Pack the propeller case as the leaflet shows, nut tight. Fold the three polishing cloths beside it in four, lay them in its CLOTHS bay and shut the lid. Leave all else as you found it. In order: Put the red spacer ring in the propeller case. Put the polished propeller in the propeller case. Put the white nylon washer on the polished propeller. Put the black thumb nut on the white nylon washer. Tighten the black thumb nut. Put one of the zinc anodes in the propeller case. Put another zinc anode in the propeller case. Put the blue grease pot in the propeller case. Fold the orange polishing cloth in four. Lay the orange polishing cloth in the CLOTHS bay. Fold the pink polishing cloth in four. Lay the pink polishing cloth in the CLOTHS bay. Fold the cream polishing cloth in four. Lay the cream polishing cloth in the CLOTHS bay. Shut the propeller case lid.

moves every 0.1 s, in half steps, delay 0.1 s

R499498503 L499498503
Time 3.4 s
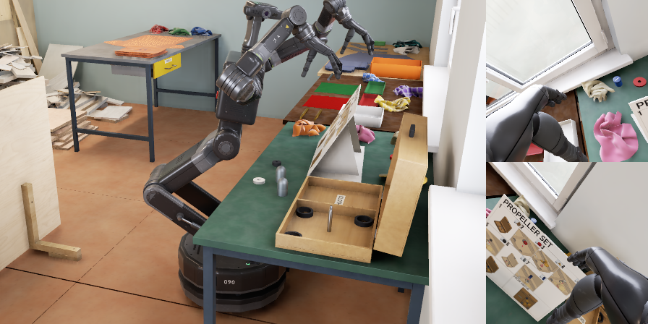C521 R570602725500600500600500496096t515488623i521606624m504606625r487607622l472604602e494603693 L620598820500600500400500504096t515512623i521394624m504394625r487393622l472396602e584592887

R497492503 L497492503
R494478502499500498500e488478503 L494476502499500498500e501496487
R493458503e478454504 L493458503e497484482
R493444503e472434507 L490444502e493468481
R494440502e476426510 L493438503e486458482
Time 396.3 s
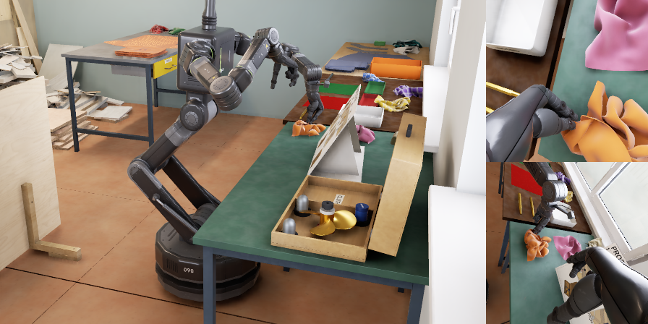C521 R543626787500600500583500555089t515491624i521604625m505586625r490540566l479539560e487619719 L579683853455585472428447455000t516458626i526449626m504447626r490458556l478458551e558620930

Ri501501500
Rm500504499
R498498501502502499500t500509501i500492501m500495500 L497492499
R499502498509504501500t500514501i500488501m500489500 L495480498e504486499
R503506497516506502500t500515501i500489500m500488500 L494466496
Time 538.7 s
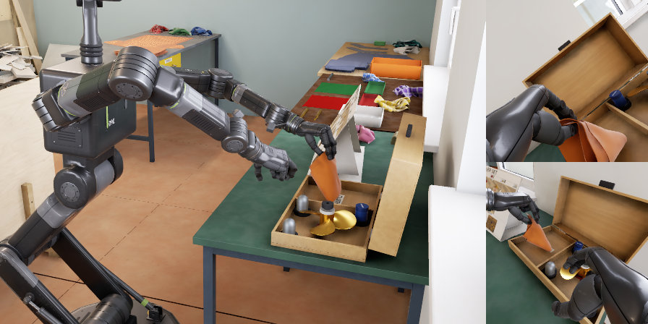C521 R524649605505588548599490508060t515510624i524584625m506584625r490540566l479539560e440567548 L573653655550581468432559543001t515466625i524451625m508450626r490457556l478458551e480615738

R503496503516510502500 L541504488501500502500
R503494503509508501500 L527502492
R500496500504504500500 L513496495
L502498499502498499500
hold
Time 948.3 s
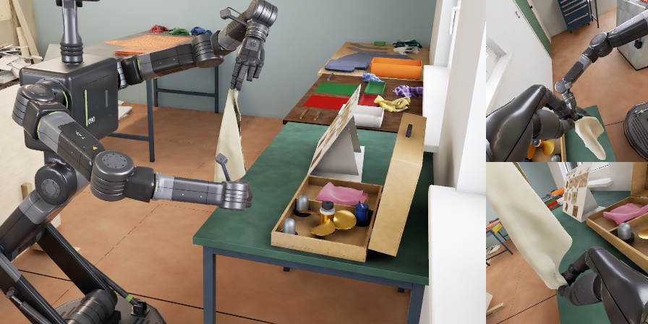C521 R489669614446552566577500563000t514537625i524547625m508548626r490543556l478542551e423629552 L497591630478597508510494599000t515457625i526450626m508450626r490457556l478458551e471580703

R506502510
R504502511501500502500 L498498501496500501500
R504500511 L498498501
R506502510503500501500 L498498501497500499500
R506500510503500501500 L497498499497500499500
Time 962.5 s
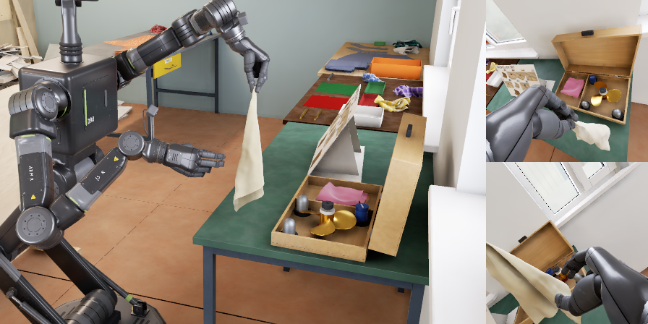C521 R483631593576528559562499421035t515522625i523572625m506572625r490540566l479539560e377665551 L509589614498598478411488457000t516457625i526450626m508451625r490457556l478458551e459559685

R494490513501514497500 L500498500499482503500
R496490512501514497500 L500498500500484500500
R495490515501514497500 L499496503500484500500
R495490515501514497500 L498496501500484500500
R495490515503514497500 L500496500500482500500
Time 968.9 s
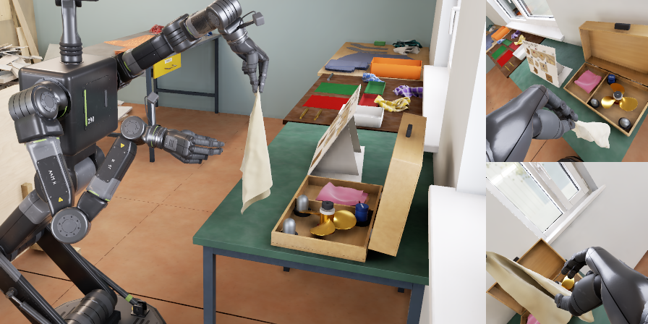C521 R483624599590521537538500408035t515522625i523572625m506572625r490540566l479539560e389674572 L510589613503598478431486429000t516457625i526450626m508451625r490457556l478458551e454561671

R504488500499502498500
R504488500
R504488500
R506488500
R506488500
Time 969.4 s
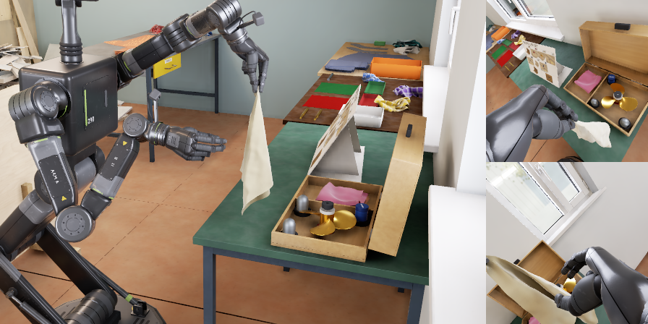C521 R485622598591520536537500407035t515522625i523572625m506572625r490540566l479539560e391673572 L510588613503598478431486429000t516457625i526450626m508451625r490457556l478458551e454561671

R506488500501498497500
R504488500
R504488500
R506488500
R507488502e511492496
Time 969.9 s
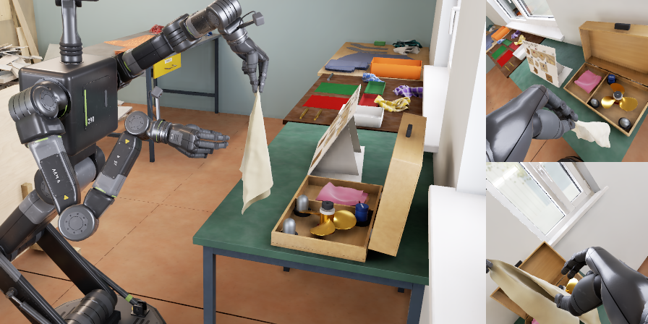C521 R487619597591519537538500408035t515522625i523572625m506572625r490540566l479539560e394672572 L510588613503598478431486429000t516457625i526450626m508451625r490457556l478458551e454561671

R507488502499502498500e511492496
R505488502 L499498503
R506490500
R506488500
R506488500
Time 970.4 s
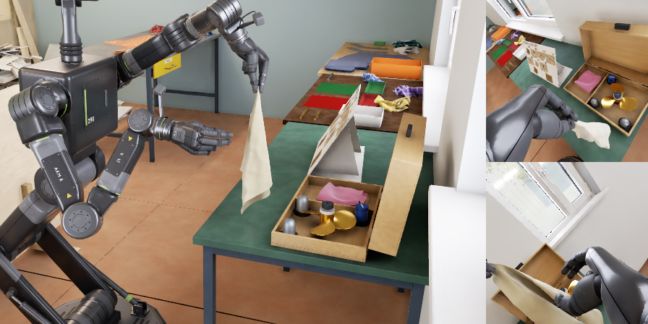C521 R489617597591518537537500407035t515522625i523572625m506572625r490540566l479539560e397670572 L510589613503598478431486429000t516457625i526450626m508451625r490457556l478458551e454561671

R507490502
R508490503
R508490503499500498500
R509490501
R509490501
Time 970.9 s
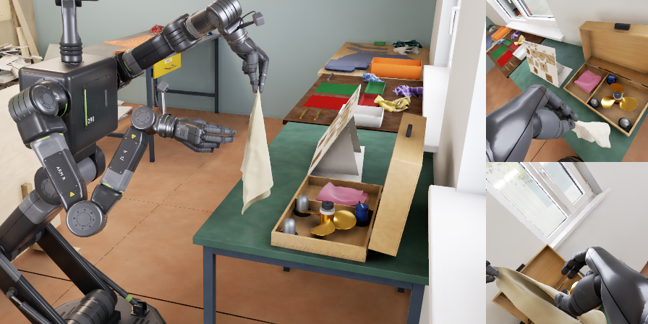C521 R491615597591518537537499407035t515522625i523572625m506572625r490540566l479539560e399669572 L510589612503598478431486429000t516457625i526450626m508451625r490457556l478458551e454561671

R510490503
R508492503
R510494503
R510494505
R510494505
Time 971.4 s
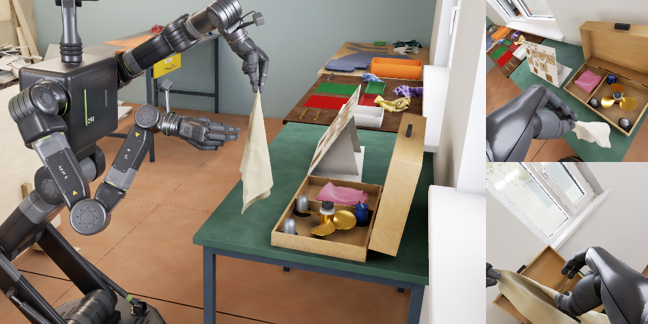C521 R494614596591518537537499407035t515522625i523572625m506572625r490540566l479539560e402668573 L510589612503598478431486429000t516457625i526450626m508451625r490457556l478458551e454561671

R509492505
R508492503e509492496
R510494503e510492492
R510494503e509490490
R510494505e510492494
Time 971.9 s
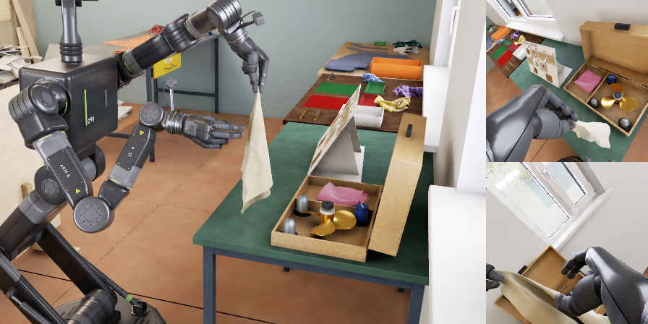C521 R497613597591518537537499407035t515522625i523572625m506572625r490540566l479539560e404666573 L510589613503598478431486429000t516457625i526450626m508451625r490457556l478458551e454561671

R510492505e510490494
R510494505
R510494505
R508496503
hold
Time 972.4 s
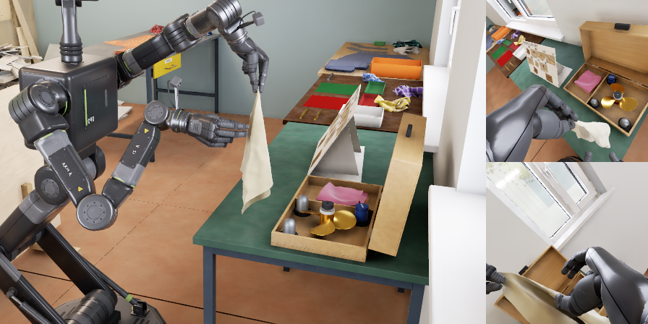C521 R500612597591518537537499407035t515522625i523572625m506572625r490540566l479539560e407664572 L510588612503598478431486429000t516457625i526450626m508451625r490457556l478458551e454561671

R499496503
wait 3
R498498501500496500500 L497498503500504500500
R495498498500494500500 L498498505499510498500
R491498495500492500500 L496498506499518496500
R490498495500490500500 L497496508500522496500
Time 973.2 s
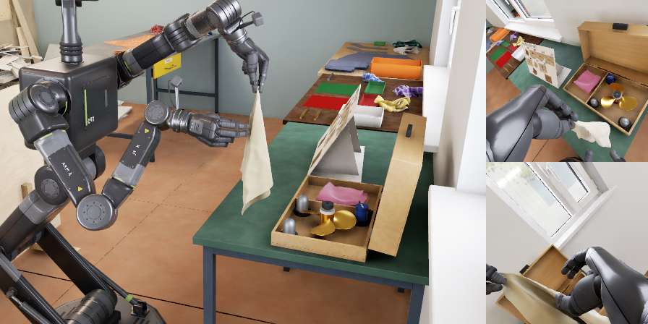C521 R500612597591518538539499408035t515522625i523572625m506572625r490540566l479539560e406664571 L510589613503598478429487431000t516457625i526450626m508451625r490457556l478458551e455561673

R489500494500488500500 L497496508501524497500
R489500494501488502500 L496498506501526497500
R488500492499488503500 L496498506500526496500e510492535
R489498494498488501500 L496498506500524496500
R489498494498488501500 L497496508500524496500
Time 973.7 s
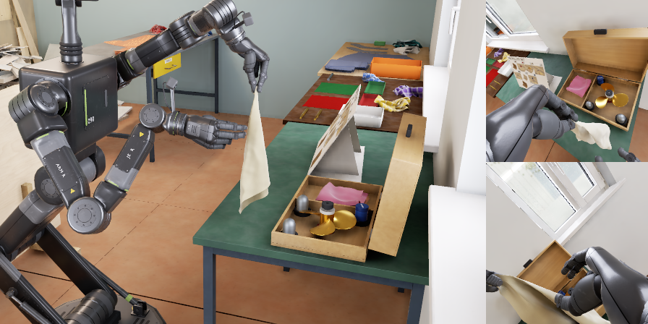C521 R497612595586519547548500412035t515522625i523572625m506572625r490540566l479539560e403664565 L510589614502598479416490447000t516457625i526450626m508451625r490457556l478458551e458560682

R489498494500488500500 L497498508500526496500
R489500494500488500500e481490469 L497498508500526496500
R491500493501488502500e481490469 L496498506501526497500
R491500493499488503500e482490471 L496498506500526496500
R491500495498488501500e482490475 L496498506500526496500
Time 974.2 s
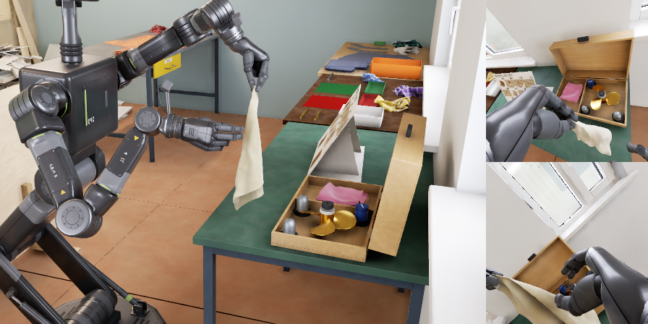C521 R495612594581519556557500418035t515522625i523572625m506572625r490540566l479539560e398662558 L509589615500598479406493466000t516457625i526450626m508451625r490457556l478458551e460559690

R491500495498488501500 L497498508500524496500
R492500497500488500500 L497496508500526496500
R492500497501488502500 L497498508499526496500
R493500498498488501500 L497498510499526496500
R495500498498488501500 L495500509499524496500
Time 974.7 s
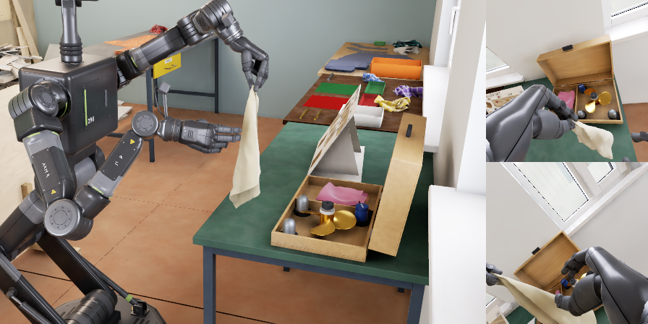C521 R493613592574520564565500424035t515522625i523572625m506572625r490540566l479539560e394660552 L509589616500598480401497488000t516457625i526450626m508451625r490457556l478458551e463560697

R497502497498488501500 L495498509498526494500
R495502498498488501500 L495498509496526495500
R496500500498488501500 L497498508497526497500e506510532
R496500500498488501500 L497498508497524497500
R497500499498488501500 L497498508499524496500
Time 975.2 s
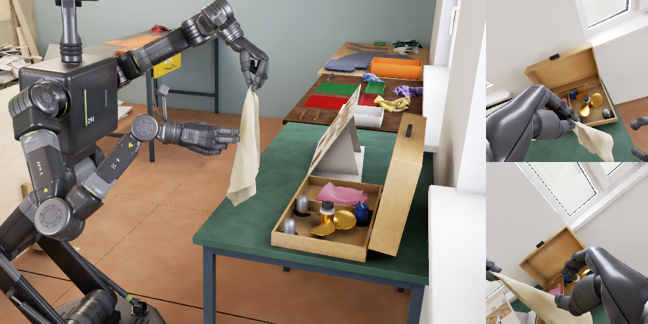C521 R492614591568522570572500430035t515522625i523572625m506572625r490540566l479539560e390657547 L508589617499598478400501508000t516457625i526450626m508451625r490457556l478458551e465563705

R497502499498488501500 L495500509499526496500
R497502499498488501500 L495498509496526495500
R496502500498488501500 L495498509496526495500
R496500500500488500500 L497498508496526495500
R496502500501488502500 L497500508499526496500
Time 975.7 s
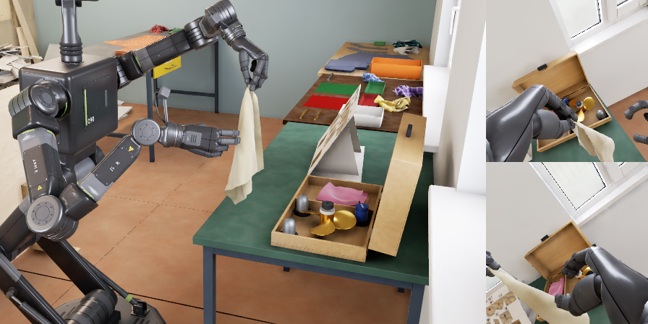C521 R491615591559524577579499439035t515522625i523572625m506572625r490540566l479539560e387654542 L507589618497597477405505532000t516457625i526450626m508451626r490457556l478458551e467566712

R497502499499488503500 L497498508499526496500
R497500499498486501500 L495498509497524497500
R497500499498488501500 L497498508496524495500e502510521
R497502499498488501500 L497498508496526495500
R498502501498488501500 L497498508497526497500
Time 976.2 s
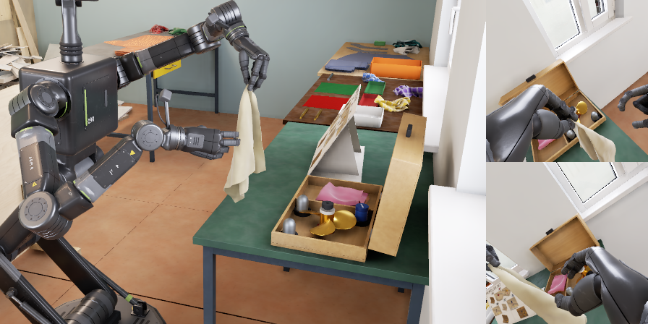C521 R491616590550525583586500448035t515522625i523572625m506572625r490540566l479539560e386650538 L507589620495597475415509552000t516457625i526450626m508451626r490457556l478458551e468570717

R498502501498488501500 L495498509497526497500
R499502503498488501500 L497498508497526497500
R501504504498488501500 L497498508495526498500
R501502504498488501500e503486490 L497500508496526500500
R501502504497488499500 L497498508496526500500
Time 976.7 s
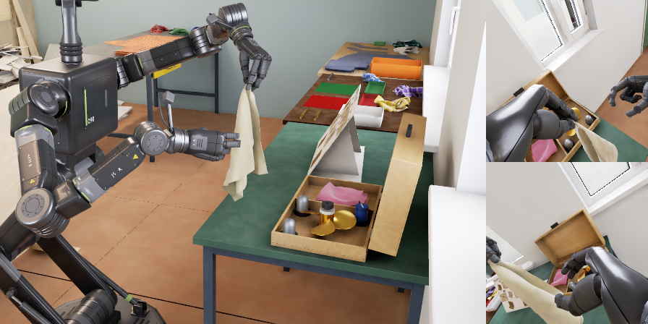C521 R490617591541526587590500457035t515522625i523572625m506572625r490540566l479539560e385647536 L506589621492596474429513569000t516457625i526450626m508451626r490457556l478458551e469575720

R501502504497488499500 L497500508496526500500
R502504506498488501500 L497498508496524500500
R502502506498488501500 L497500508496524500500
R501502504498488501500 L497498508495526498500
R502502506500488500500 L497500508495526498500
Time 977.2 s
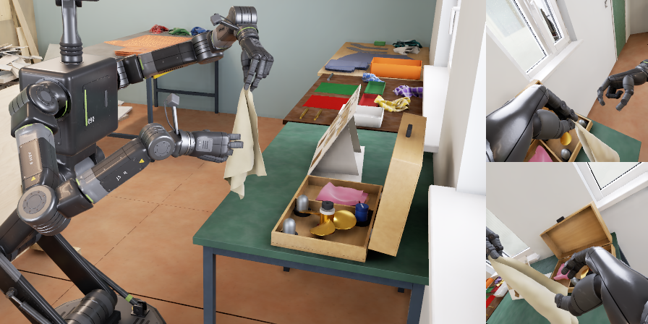C521 R491618591533528590594500466035t515522625i523572625m506572625r490540566l479539560e387645535 L506589622488596473444515582000t515457625i526450626m508451626r490457556l478458551e471580721

R502502506500488500500 L496498506496526500500
R502502506498488501500 L496500506496526500500
R501502504498488501500 L496498506496526500500
R504504505498488501500 L495500509496526500500
R502504506498488501500 L497498508495524498500
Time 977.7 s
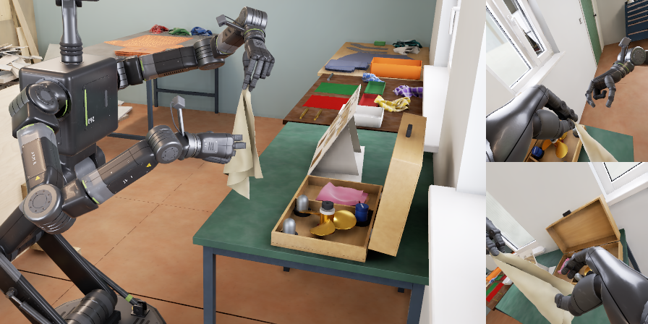C521 R492620592522529593597500477035t515522625i523572625m506572625r490540566l479539560e390645536 L505590623482595473466520592000t515457625i526450626m508450626r490457556l478458551e472585719

R502502506497488499500 L497498508495524498500
R502502506497488499500 L496498506497524499500e502500482
R502502506497490499500 L495498504496524500500
R501502504498492501500 L498498505497518499500
R499500503498494501500 L498500505497514499500
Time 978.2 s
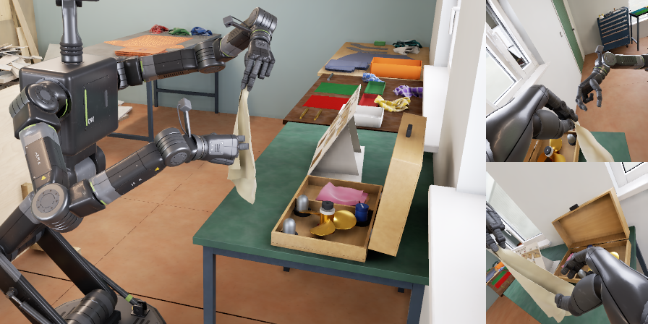C521 R492621593512530595599499487035t515522625i523572625m506572625r490540566l479539560e394645538 L504590625477594474486524596000t515457625i526450626m508450626r490457556l478458551e473587715

R499498503500496500500 L497498503
hold
hold
hold
hold
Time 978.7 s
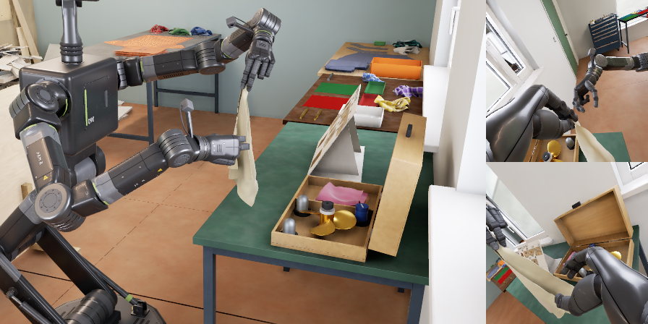C521 R492621593509530595600500490035t515522625i523572625m506572625r490540566l479539560e395645539 L504590625476594474493525597000t515457625i526450626m508450626r490457556l478458551e473587713

hold
hold
L497498503500502500500
hold
hold
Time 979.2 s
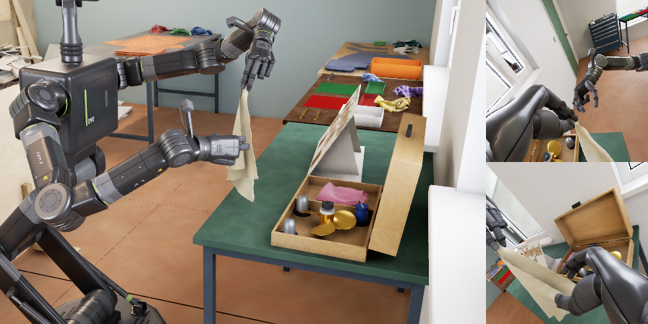C521 R492621593509530595600500490035t515522625i523572625m506572625r490540566l479539560e395645539 L504590625476594474493525597000t515457625i526450626m508450626r490457556l478458551e473587713

hold
hold
hold
hold
hold
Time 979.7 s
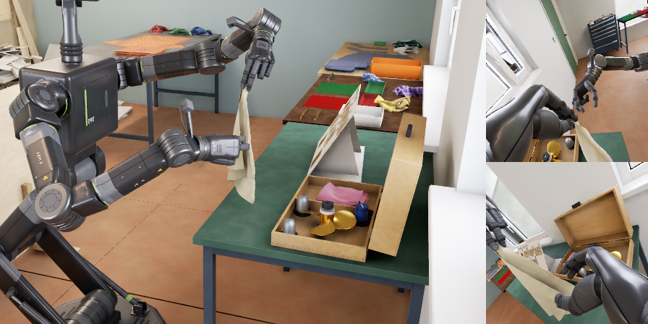C521 R492621593509530595600500490035t515522625i523572625m506572625r490540566l479539560e395645539 L504590625476594475493525597000t515457625i526450626m508450626r490457556l478458551e473587713

hold
hold
hold
hold
hold
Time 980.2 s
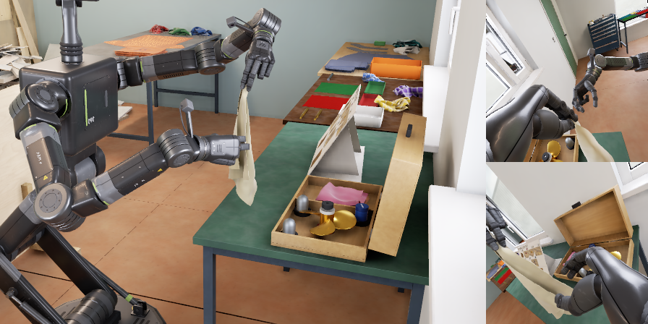C521 R492621593509530595600500490035t515522625i523572625m506572625r490540566l479539560e395645539 L504590625476594475493525597000t515457625i526450626m508450626r490457556l478458551e473587713

hold
hold
hold
hold
hold
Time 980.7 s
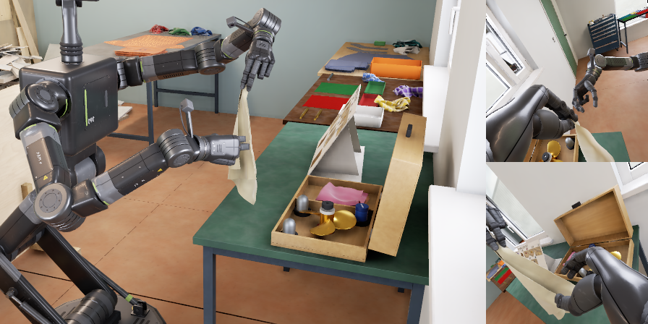C521 R492621593509530595600500490035t515522625i523572625m506572625r490540566l479539560e395645539 L504590625476594475493525597000t515457625i526450626m508450626r490457556l478458551e473587713

hold
hold
hold
hold
hold
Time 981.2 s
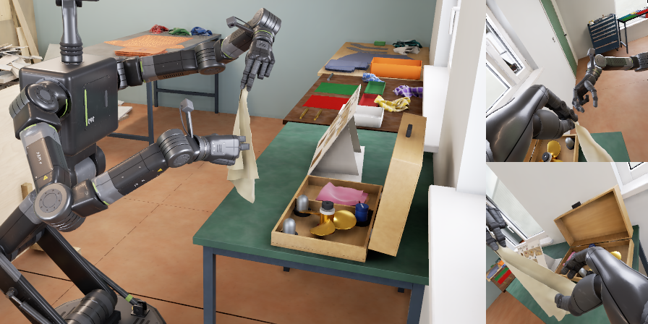C521 R492621593509530595600500490035t515522625i523572625m506572625r490540566l479539560e395645539 L504590625476594475493525597000t515457625i526450626m508450626r490457556l478458551e473587713

hold
hold
hold
hold
hold
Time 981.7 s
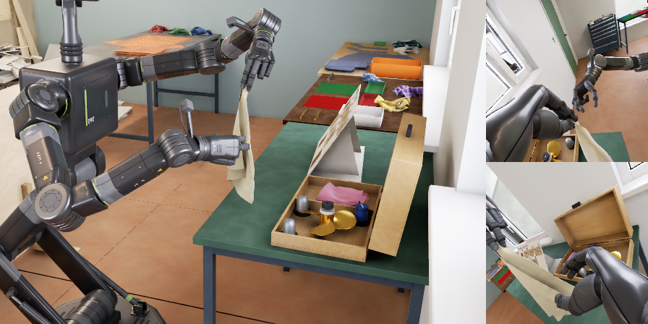C521 R492621593509530595600500490035t515522625i523572625m506572625r490540566l479539560e395645539 L504590625476594475493525597000t515457625i526450626m508450626r490457556l478458551e473587713

hold
hold
hold
hold
hold
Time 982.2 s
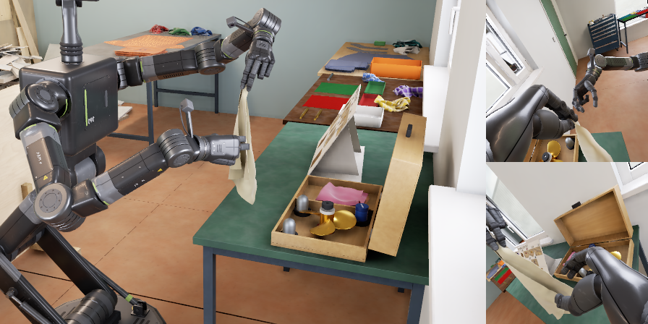C521 R492621593509530595600500490035t515522625i523572625m506572625r490540566l479539560e395645539 L504590625476594475493525597000t515457625i526450626m508450626r490457556l478458551e473587713

hold
hold
hold
hold
hold
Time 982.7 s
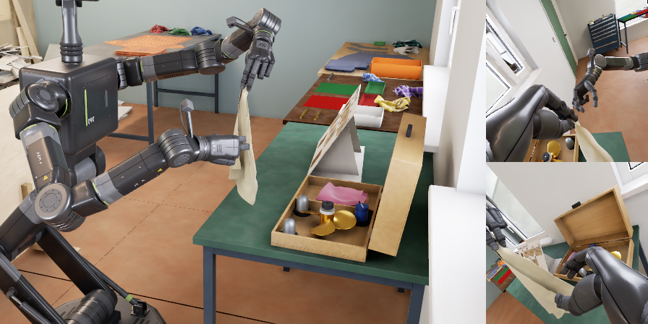C521 R492621593509530595600500490035t515522625i523572625m506572625r490540566l479539560e395645539 L504590625476594475493525597000t515457625i526450626m508450626r490457556l478458551e473587713

hold
hold
hold
hold
hold
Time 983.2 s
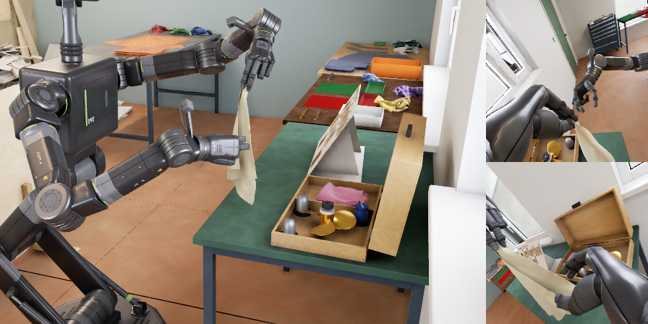C521 R492621593509530595600500490035t515522625i523572625m506572625r490540566l479539560e395645539 L504590625476594475493525597000t515457625i526450626m508450626r490457556l478458551e473587713

hold
hold
hold
hold
hold
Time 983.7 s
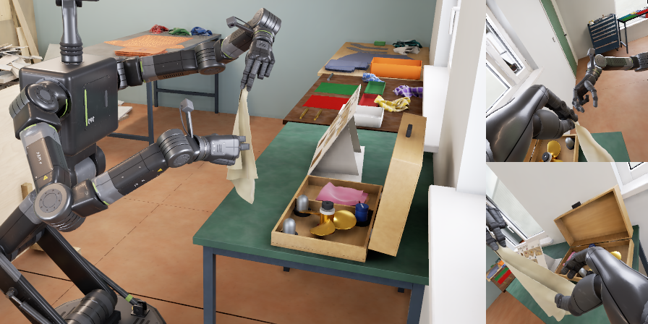C521 R492621593509530595600500490035t515522625i523572625m506572625r490540566l479539560e395645539 L504590625476594475493525597000t515457625i526450626m508450626r490457556l478458551e473587713

hold
hold
hold
hold
hold
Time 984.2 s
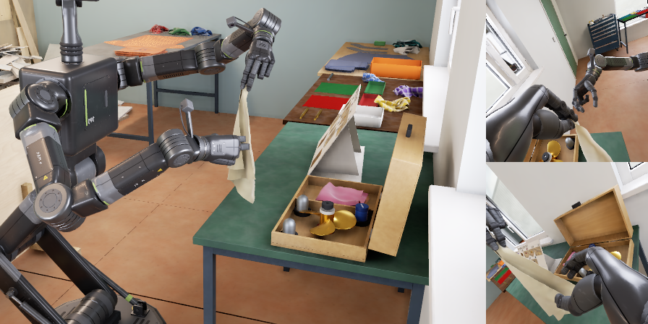C521 R492621593509530595600500490035t515522625i523572625m506572625r490540566l479539560e395645539 L504590625476594475493525597000t515457625i526450626m508450626r490457556l478458551e473587713

hold
hold
hold
hold
hold
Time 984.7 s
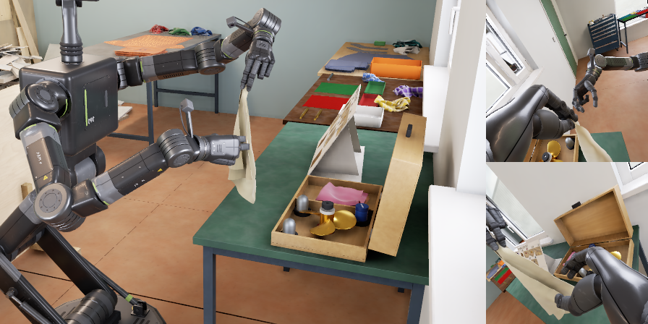C521 R492621593509530595600500490035t515522625i523572625m506572625r490540566l479539560e395645539 L504590625476594475493525597000t515457625i526450626m508450626r490457556l478458551e473587713

hold
hold
hold
hold
hold
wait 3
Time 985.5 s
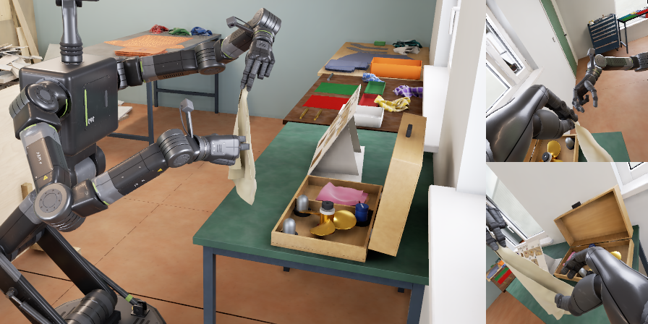C521 R492621593509530595600500490035t515522625i523572625m506572625r490540566l479539560e395645539 L504590625476594475493525597000t515457625i526450626m508450626r490457556l478458551e473587713

hold
hold
hold
hold
hold
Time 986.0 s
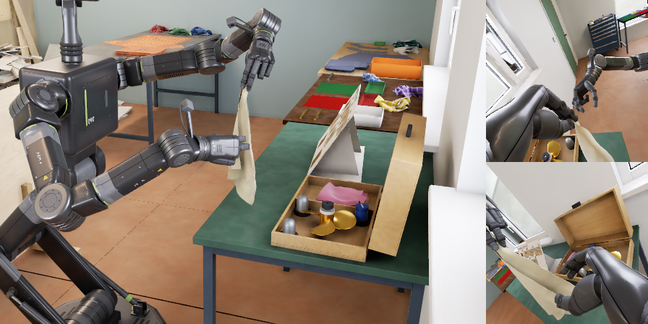C521 R492621593509530595600500490035t515522625i523572625m506572625r490540566l479539560e395645539 L504590625476594475493525597000t515457625i526450626m508450626r490457556l478458551e473587713

hold
hold
hold
hold
hold
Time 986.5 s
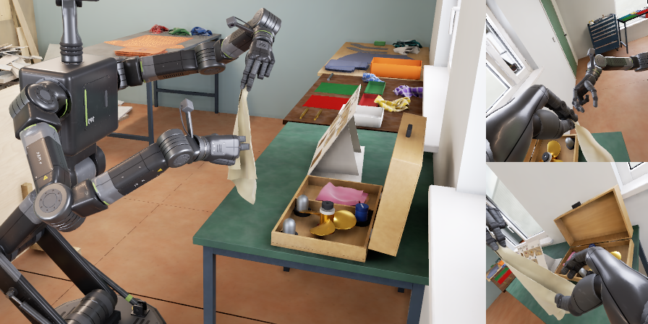C521 R492621593509530595600500490035t515522625i523572625m506572625r490540566l479539560e395645539 L504590625476594475493525597000t515457625i526450626m508450626r490457556l478458551e473587713

hold
hold
hold
hold
hold
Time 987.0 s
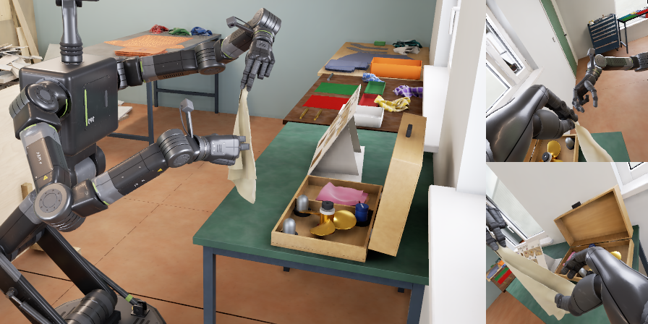C521 R492621593509530595600500490035t515522625i523572625m506572625r490540566l479539560e395645539 L504590625476594475493525597000t515457625i526450626m508450626r490457556l478458551e473587713

hold
hold
hold
hold
hold
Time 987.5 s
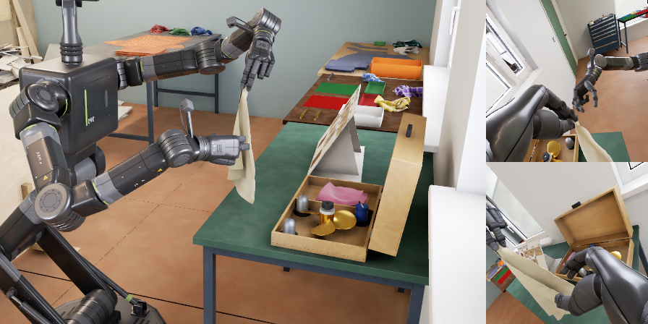C521 R492621593509530595600500490035t515522625i523572625m506572625r490540566l479539560e395645539 L504590625476594475493525597000t515457625i526450626m508450626r490457556l478458551e473587713

hold
L498498501499502498500
L496498501499506496500
L496498501498510494500
L495498504497514493500
L494498502496518491500
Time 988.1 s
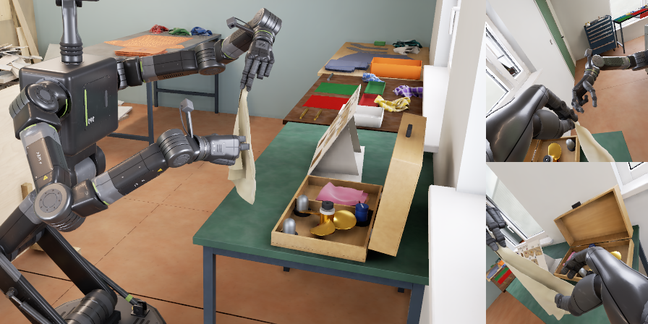C521 R492621593509530595600500490035t515522625i523572625m506572625r490540566l479539560e395645539 L504590625477594475497525597000t515457625i526450626m508450626r490457556l478458551e473588713

L494498502497520488500
L493498503497520488500
L493496505496518489500
L493498503496520489500
L494498502497520488500
